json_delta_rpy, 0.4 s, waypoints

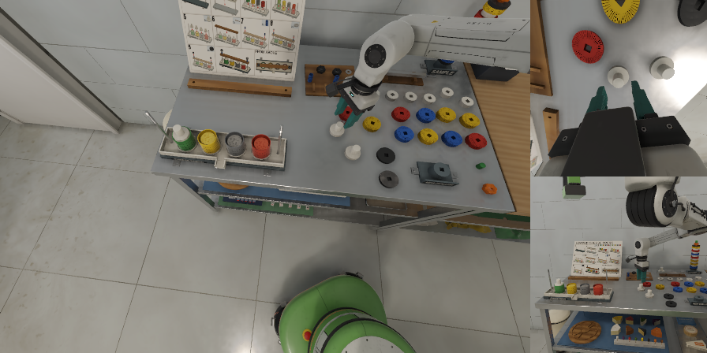R 754 -219 77, 0 0 -100, -100 1 0, 46. Base. Head -24 69. Camera 493 172 583, 33 -15 -93, -41 -91 0

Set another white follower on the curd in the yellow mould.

{"arm": {"position": {"x": 0.7, "y": -0.4, "z": -31.9}, "rotation": {"roll": -0.1, "pitch": 0.0, "yaw": 0.1}}, "base": {"forward": 0.0, "left": -0.1, "turn_left": 0.0}}
